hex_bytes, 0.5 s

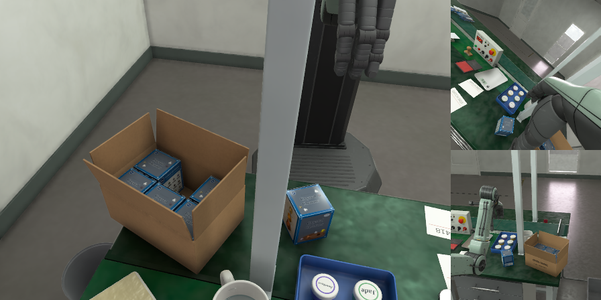R 199 247 525, 0 100 0, -7 0 -100, 115, tips 19 -13 148, 27 125 149, 5 126 150, -16 126 145. Camera 606, -1 66 75, 100 1 0

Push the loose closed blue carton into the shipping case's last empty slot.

7FA8018CE800800800000800800800800800800800800800800800800
